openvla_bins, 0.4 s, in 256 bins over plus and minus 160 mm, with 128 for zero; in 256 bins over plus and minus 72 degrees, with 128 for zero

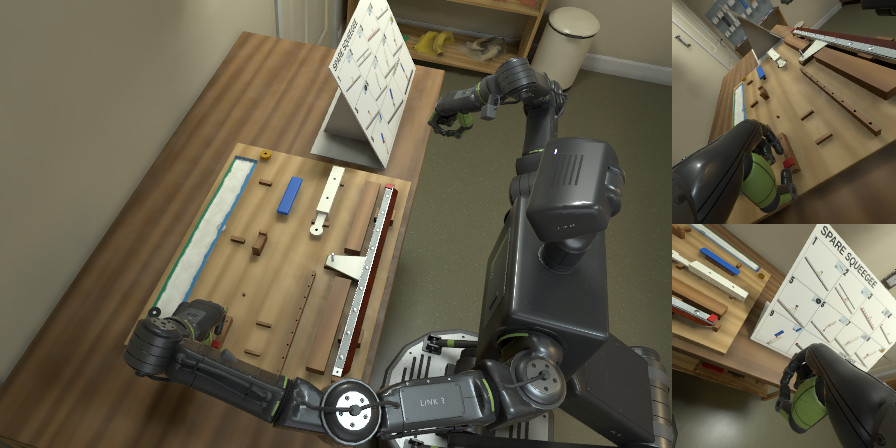R 258 -207 1248, -4 62 79, -89 -38 26, 0, tips 17 40 105, 20 52 107, 7 44 68, -10 41 61, -22 41 55. L -223 216 962, -4 61 79, -27 75 -60, 12, tips 17 -28 106, 17 -66 108, 6 -43 74, -10 -40 66, -22 -39 60. Base. Camera 945, 4 -61 -79

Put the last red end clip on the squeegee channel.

128 128 128 128 128 128 0 128 128 128 128 128 128 128 128 128 128 128 128 128 128 128 128 130 131 128 127 128 12 129 124 128 129 132 128 128 128 128 128 128 128 128 128 128 128 128 128
